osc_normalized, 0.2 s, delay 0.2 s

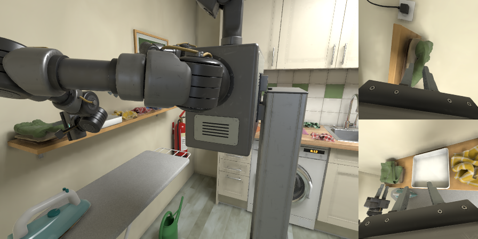R 660 -100 1360, 52 42 -74, 23 -91 -35, 45. L 670 201 1248, 96 3 -26, 26 1 96, 24. Base. Camera -75 643 1451, 42 -88 -23, -90 -43 -1

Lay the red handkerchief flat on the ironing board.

[0.000, 0.000, 0.000, 0.000, 0.000, 0.000, 0.17, -0.058, -0.008, 0.047, -0.012, 0.094, -0.004, 0.51, 0.000, 0.000, 0.000]
